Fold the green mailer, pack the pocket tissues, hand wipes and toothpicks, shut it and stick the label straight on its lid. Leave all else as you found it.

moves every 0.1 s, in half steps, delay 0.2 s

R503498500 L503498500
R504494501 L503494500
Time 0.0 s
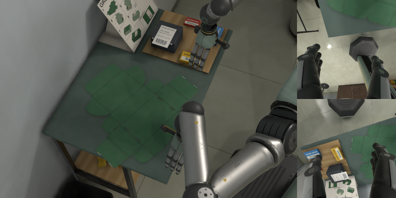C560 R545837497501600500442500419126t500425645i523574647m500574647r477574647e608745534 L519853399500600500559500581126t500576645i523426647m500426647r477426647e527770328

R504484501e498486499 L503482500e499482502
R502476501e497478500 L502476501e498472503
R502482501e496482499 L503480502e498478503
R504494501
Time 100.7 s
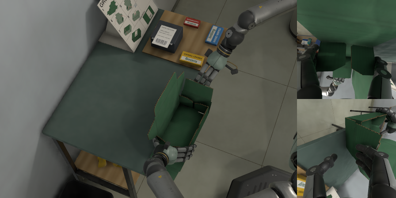C560 R542865482449574457470438428048t500466645i523532647m500532647r477532647e650790536 L510880421531565569409500541126t500580642i523424645m500422644r477418642e521791313

R479482455529500487500i500505499e397462481 Li500498499m500498499
R480486456520498490500 Lt500501499i500498499r500503502
R483490463512498491500 Lt500501499
R489494477
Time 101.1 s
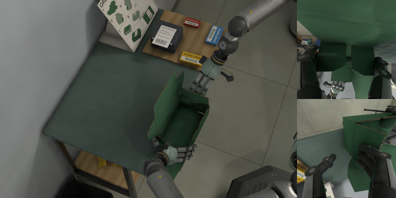C560 R537862473457587475465458416055t500463645i523537646m500535647r477536647e631782534 L510881421532565569409500541126t500583640i523422644m500420643r477417642e521790313

Lt500501500i500499500r500504502
Ri500503501 Lt500499501
Lt500496502i500501501m500501501r500504502
R501498498 Lt500497501i500501500m500501500r500503501
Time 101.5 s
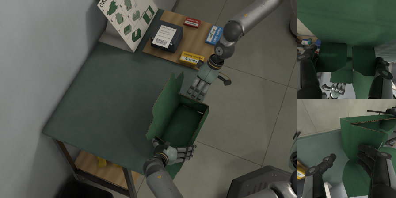C560 R535861470460589478465463414055t500463645i523536645m500536647r477536647e622779531 L510881421532565569409500541126t500585639i523421643m500419643r477418642e521790313

R499498494i500504501 Lt500498501m500500501r500502501
R493502482 Li500499500m500499500
R485510469501502498500 Lt500497502i500500501m500501500
R481522461496504489500i500505502 Li500501500
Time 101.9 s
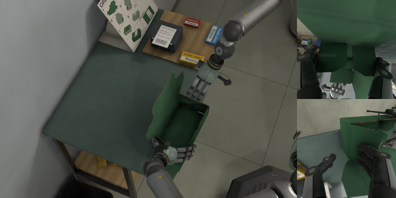C560 R535861469460589478465462414055t500463645i523535646m500536647r477536647e622779531 L510881421531565569409500541126t500584639i523422644m500420643r477419642e521791313

R482532464490504480500i500506502 Lt500497502i500501500m500501500
R486542472489500477500 Lt500498501m500499500
R492548484491496481500i500505501e455516477 Lt500499501
R499552494498498486500i500503500e464516481 Lt500499500i500499499
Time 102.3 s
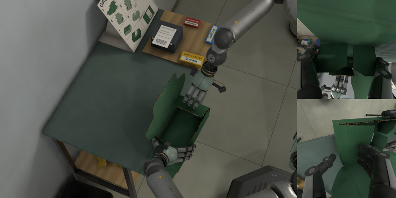C560 R531866462468591474460462417055t500463645i523537647m500536647r477536647e612781527 L510881421531565570409500541126t500584640i523422644m500421643r477418642e521791313

R503548500505500494500e472514484
R503530502i500499500e486512492 Lt500499500m500500499
R503510502503500500500i500498499 Lt500499501i500499500
Ri500497499 Lt500495503i500501501m500501500
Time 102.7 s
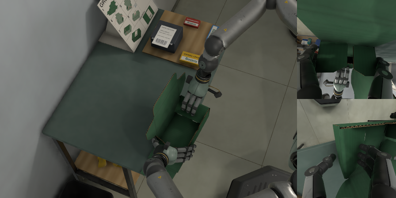C560 R531876460477593473458465416056t500463645i523540648m500536647r477536647e604784523 L510881421531565570409500541126t500585639i523421643m500419643r477418642e521790313

Ri500497499 Lt500491505i500503502m500503502r500504502
Rt500502500i500500499r500498500 Lt500492504
R501508496507502498500t500505500i500501500r500495500 Lt500495502m500502501
R502516491512504494500 Lt500498501r500504502
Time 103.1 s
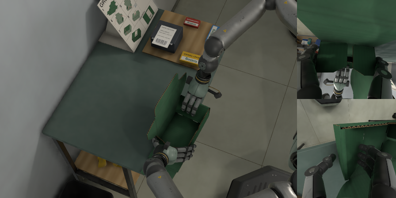C560 R531877461477594473458466416056t500463645i523539647m500537647r477536647e604784523 L510881421531565570409500541126t500582641i523422644m500421643r477418642e521791313

R500516493514504491500t500505500r500501500 Lt500501500i500499500m500499500r500503502
R502512501516502492500t500505500r500501500 Lm500499500
R502510504515500493500t500505500 Li500499499r500502501
R502510507515500493500t500506500 Li500499499
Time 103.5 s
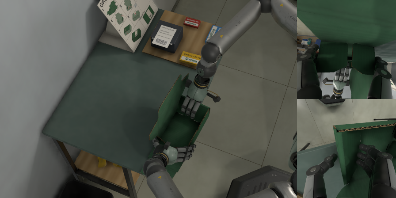C560 R531880460481596482454475415051t500467645i523540647m500536647r477534647e599784519 L510881421531565570409500541126t500582641i523423645m500421644r477419643e521791313

R502510507516500492500t500506500 Lt500500499m500499500
R502508504514500491500t500506500
R502508504514500491500t500506500
R504508505515500493500t500506500
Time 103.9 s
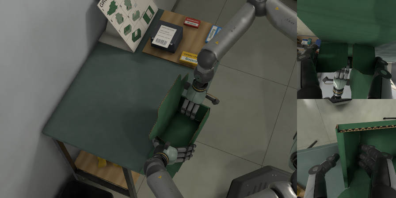C560 R531882461486599493454487412045t500473645i523540647m500536647r477535647e592783514 L510881421531565570409500541126t500583640i523422644m500420644r477419643e521791313

R504508505515502493500t500506500
R504508505513500492500t500506500 Lt500500501
R502506504509500494500t500506500 Lt500498502m500501500
Rt500506500
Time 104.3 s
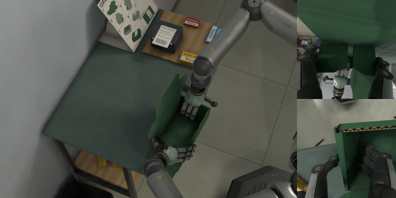C560 R532884462492600503453499412039t500480645i523540647m500536647r477535647e586782508 L510881421531565569409500541126t500583640i523422644m500420644r477419643e521791313

Rt500506500 Lt500498501
Rt500501499
Rt500510495i500493499m500493499r500493499 Lt500499500
Rt500520490i500487499m500487498r500487498
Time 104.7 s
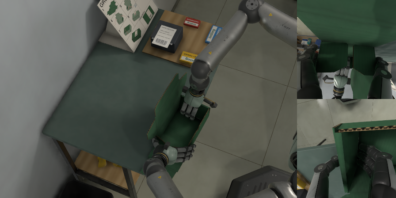C560 R532885463493600506453502412034t500485646i523540647m500537647r477535647e584782506 L510881421531565570409500541126t500584640i523422644m500421644r477419643e521791313

Rt500527484i500483497m500483496r500483496
Rt500524486i500487498m500487497r500487497
Rt500523487i500487498m500489498r500488497 Lt500499501
Rt500520490r500492499 Lt500497502r500501501
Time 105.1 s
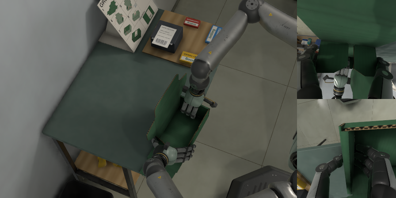C560 R532885463494600506453502412013t500494641i523530645m500525644r477524645e584782506 L510881421531565570409500541126t500585639i523422644m500420643r477419643e521791312

R500492497499500502500m500493500r500492499 Lt500495503i500501501m500502501
R501486498496500505500t500518490i500495500m500493498r500491498
R500486500490500507500t500519490i500495500m500490498r500489498 Lt500495503m500501500r500502501
R500490500482500511500i500494499r500488497 Lt500496502
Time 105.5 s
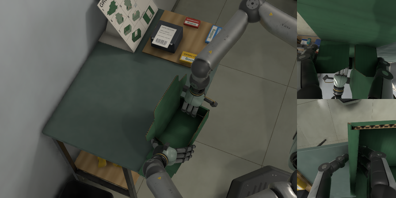C560 R532885464493600505453501412004t500499641i523522644m500521645r477520645e585782507 L509881420531565570409500540126t500586639i523422644m500420643r477418643e521791312

R501494498478500513500t500519489m500489497 Lt500497502i500499499r500503501
R501494498477500515500i500493498m500488496r500486495e550508544
R500494497482498511500t500519489
R498494496 Lt500497502
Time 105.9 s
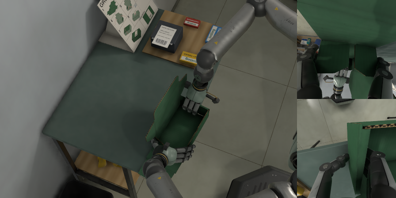C560 R533883464486599492453487413003t500500641i523522645m500521645r477521646e592783514 L509881420531565570408500540126t500586639i523422645m500420643r477419643e521791312

R498496493496500502500
hold
R498498493504500498500
R496500492515500493500
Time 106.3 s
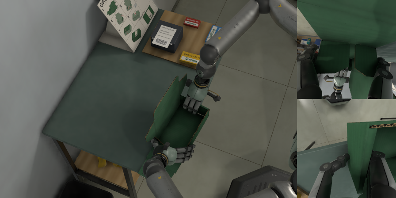C560 R533883464483598487454480413003t500501641i523523645m500522646r477521646e597784518 L509881420531565570408500540126t500587638i523422644m500421643r477420643e521790312

R496504492520500490500t500517490i500492498m500487496r500485495 Lt500497502
R496508492519500491500
R496510495515502493500
R498512496511502496500 Lm500499500
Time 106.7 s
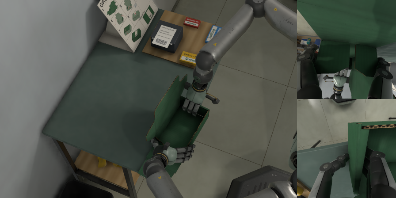C560 R532885464489599497453493412004t500500642i523522645m500521646r477520646e591783513 L509881420531565570408500540126t500587638i523422644m500421643r477420643e521790312

R500510497507500498500
hold
hold
R501504498
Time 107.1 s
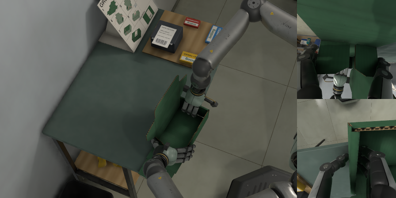C560 R532886463492600504453500412004t500500642i523522645m500521645r477520646e586783508 L509881420531565570408500540126t500587638i523422644m500419643r477420643e521790312

R501496498
R501490498
R500484497499500502500
R500484497490500507500
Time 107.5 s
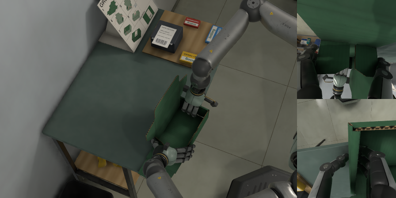C560 R532885464493600504453500412004t500500643i523522645m500521645r477520646e585782508 L509881420531565570408500540126t500587638i523422644m500419643r477420643e521791312

R501490498482500511500
R502494501475500514500
R500494500475500514500
R500494497484500511500
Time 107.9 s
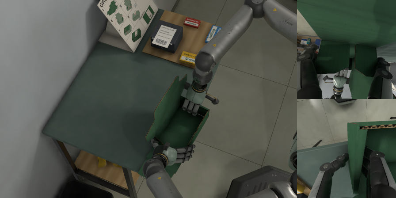C560 R532884464488599495453490412004t500500643i523522645m500521646r477520646e590783512 L509881420531565570408500540126t500587638i523422644m500419643r477420643e521790312

R498494496494500505500
hold
R496494495500500500500
R498498493508500496500
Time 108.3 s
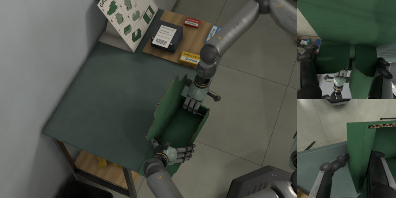C560 R533883464483598487454480413003t500500642i523522645m500521646r477520646e597785519 L509881421531565570408500540126t500587638i523422644m500419643r477420643e521790312

R498502493519500491500t500517491m500487495r500485494
R496506492520502490500e447488454
R496510492516502492500e455490457
R496510495514500495500e465502464
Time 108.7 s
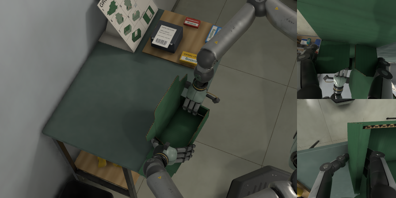C560 R533884464488599495454490412004t500500643i523522645m500521646r477520646e593784515 L509881421531565570408500540126t500587638i523422644m500419643r477420643e521790312

R500510497510500497500e475502474
R498512499504500498500e483504483
R500512500e492508491
hold
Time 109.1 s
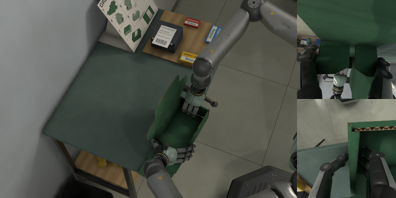C560 R532886463492600504453500412004t500499643i523521645m500520645r477520645e586782508 L509881420531565570408500540126t500587638i523422644m500419643r477420643e521791312

Rt500522484i500492498m500490497r500489496
R500510500
R501504498
R500496497
R500488497
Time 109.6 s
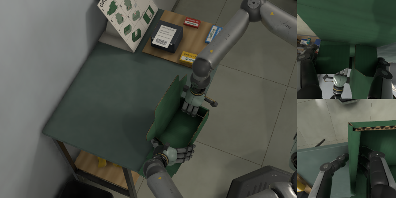C560 R532886463492600504453500412003t500500642i523522645m500521645r477520645e585782508 L509881420531565570408500540126t500587638i523422644m500419643r477420643e521791312

R500484497499500502500
R501486498490500507500
R501490498482500511500
R503494500478500513500t500521486m500488496r500487496
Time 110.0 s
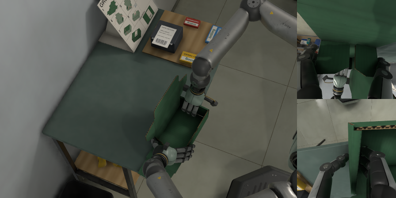C560 R532884464493600504453500412004t500500642i523522645m500521645r477520645e586781508 L509881420531565570408500540126t500587638i523422644m500419643r477420643e521791312

R500494500475500514500
R498494499483500510500
R498494496t500519487i500490497
hold
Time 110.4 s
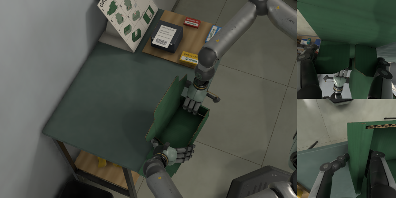C560 R533883464485598489454483413003t500501642i523522645m500521646r477521646e596784517 L509881420531565570408500540126t500587638i523422644m500419643r477420643e521791312

R498496493502500501500
R498500493510500497500
R498504493517500490500
R496506492520500490500
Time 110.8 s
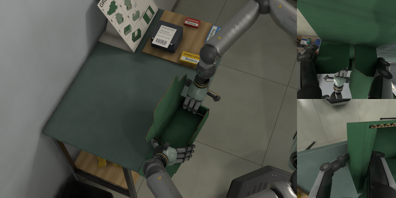C560 R532883464483598487454481413003t500501641i523522645m500521646r477521646e597785518 L509881420531565570408500540126t500587638i523422644m500419643r477420643e521791312

R496508492517500490500
R496510495512500494500
R500512497510500497500
R501510498
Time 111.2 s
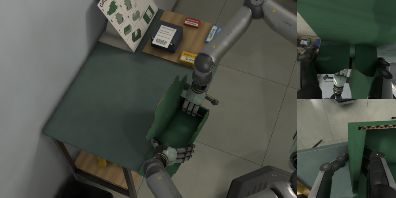C560 R532885464491600500453495412003t500500642i523522645m500521645r477520646e588783511 L509881420531565570408500540126t500587638i523422644m500419643r477420643e521791312

hold
R501510498501500498500
hold
hold
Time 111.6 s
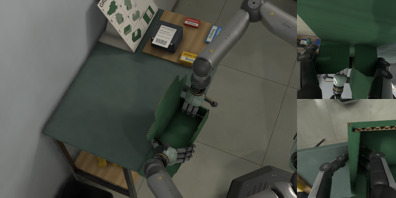C560 R532886463492600503453499412003t500500642i523521644m500521645r477520645e586783508 L509881420531565570408500540126t500587638i523422644m500419643r477420643e521791312

Rt500518489i500493498m500490497r500489496
Rt500513494i500496500m500493499r500492498
Rt500509496i500499500m500495499r500494498
Rt500506498i500500501m500497500r500496499
Rt500505498i500501501m500498499r500497499
Rt500504499i500502501m500498500
Rt500503499i500503501m500499500r500498500
hold
Rt500505497m500498499r500497499
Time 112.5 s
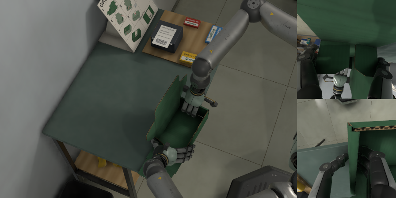C560 R532886463492600504453500412006t500498644i523521644m500521646r477520645e586783508 L509881420531565570408500540126t500587638i523422644m500419643r477420643e521791312

R503504500t500514493i500498501m500493498r500492498
R503500500t500514493i500496500
R501498498t500504498i500499500m500498500r500498500
Rt500499500i500500499m500501500r500501500
Rt500498500i500501500m500501500r500501500
Ri500501500m500502500r500502500
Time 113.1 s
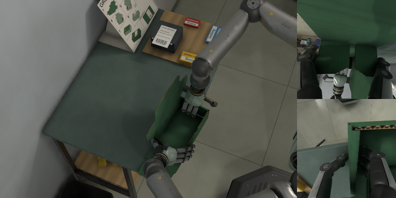C560 R532886463493600504453500412005t500499643i523522644m500521645r477520646e586783508 L509881420531565570408500540126t500587638i523422644m500419643r477420643e521791312

Rt500499500i500502500m500502500r500502500
Rt500498500i500503500m500504500r500503500
Rt500492500i500508501m500506500r500506500
Rt500486500i500510502m500506501
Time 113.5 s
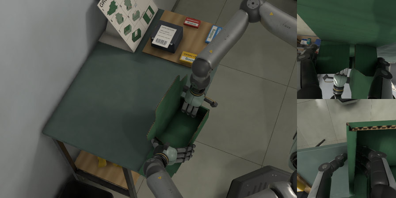C560 R532886463493600504453500412011t500495644i523523644m500523646r477522646e585783508 L509881421531565570408500540126t500587638i523422644m500419643r477420643e521791312

Rt500481499i500511502r500505500
Rt500485500i500510503m500503501
R501500496t500493500i500509502
R497498490i500508502r500500501
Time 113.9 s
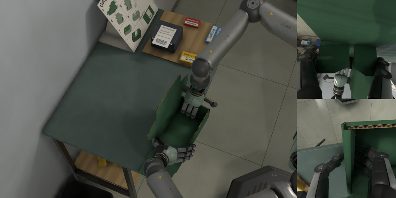C560 R532885463492600504453500412028t500484644i523531645m500529646r477528646e585783508 L510881421531565570409500541126t500586639i523422644m500419643r477420643e521791313

Rt500501501
R500500497
hold
Ri500502501
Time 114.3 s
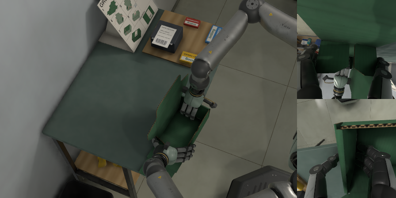C560 R531885462492600504453500412037t500477644i523537647m500531647r477530647e585783507 L510881421531565570409500541126t500586639i523422644m500419643r477420643e521791313

hold
Ri500501501
Ri500501500
Ri500500499
hold
Ri500499500
Rm500500499r500500499
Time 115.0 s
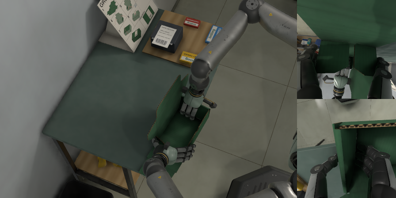C560 R531885462492600504453500412036t500477645i523537647m500531647r477530647e584783507 L510881421531565570409500541126t500586639i523422644m500419643r477420643e521791313

Ri500498500
hold
Ri500497500m500499500
hold
Rr500499500
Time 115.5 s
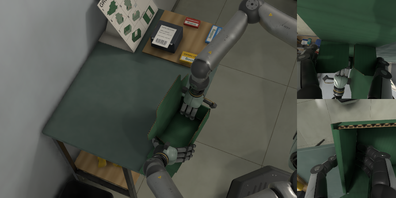C560 R531885462492600504453500412037t500477645i523536647m500531646r477530646e584783506 L510881421531565570409500541126t500586639i523422644m500419643r477420643e521791313

Rm500499501
hold
Ri500498500
hold
Rr500500501
hold
hold
Rr500499500
Rm500498499
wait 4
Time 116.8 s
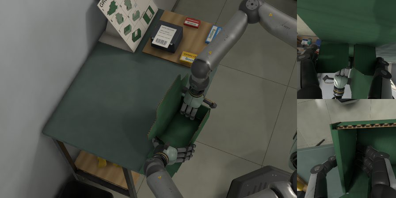C560 R531885462492600504453500412036t500477645i523534647m500531647r477530647e584783506 L510881421531565570409500541126t500585639i523422644m500419643r477420643e521791313

R502494497499502502500
R502486494499506502500
R502482491498506503500e502486501
R502484491498506503500t500502500i500498500m500499500r500498500
R504490495t500501500i500495500m500501500r500494500
R504496501
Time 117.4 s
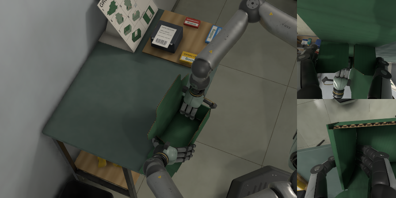C560 R531883461491600503450498413036t500477645i523533647m500530646r477530647e585782507 L510881421531565569409500541126t500585639i523422644m500419643r477420643e521791313

R505500504501500498500t500502499i500495500r500499499
R505502506504500498500i500495500
R505502506i500499500r500498499
R505502506503500500500t500512496i500494499m500494499r500493499
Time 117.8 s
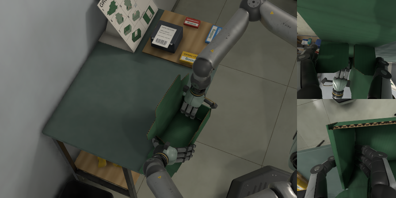C560 R531882460491600503449498414037t500476646i523529647m500531646r477527647e585781507 L510881421532565570409500541126t500585640i523422644m500419643r477420643e521791313

R507502508502500497500t500522491i500489497m500488498r500487497
Rt500528486i500484495m500484496r500484495
R505500504503500500500t500522489r500486496
R503500502t500518492i500489497m500490498r500487497
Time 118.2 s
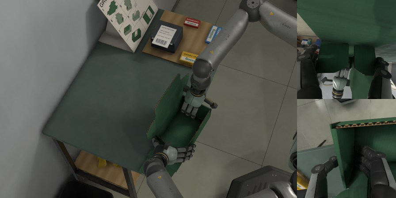C560 R532883462493600505449501414025t500484643i523525646m500527646r477523646e584781506 L510881421531565570409500541126t500585640i523422644m500419643r477420643e521791313

Ri500491498r500487497 Lm500501500
R501498498500500500500i500490498m500494499
Rt500515493i500489497m500493498r500486495
R502498501499500502500t500516492m500492497r500486495
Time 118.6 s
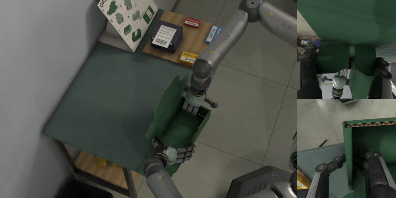C560 R533883463493600507449502414005t500494640i523516644m500516644r477515645e584781506 L509881421531565570409500541126t500586639i523422644m500420643r477420643e521791312

R502494501490500507500t500517492r500486495
R503488502479500512500
R505488504475500514500
R503492502477500515500i500489496m500491497r500484494
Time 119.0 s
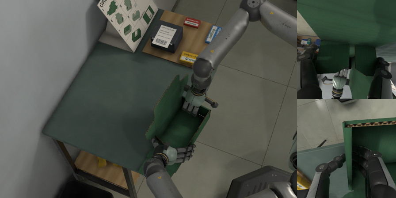C560 R533883463491600504449499414004t500494641i523515645m500516644r477515645e586781509 L509881421531565570409500541126t500586639i523422644m500420643r477420643e521791312

R503496500484500511500
hold
Ri500488496m500489496r500483493
hold
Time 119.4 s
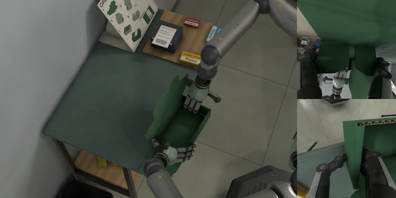C560 R533882463482598488450481416004t500495641i523516645m500516645r477515646e597784518 L510881421531565570409500541126t500586639i523422644m500420643r477420643e521791312

hold
Rt500515493m500489495
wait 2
R500502497510500493500
R498508496522500487500
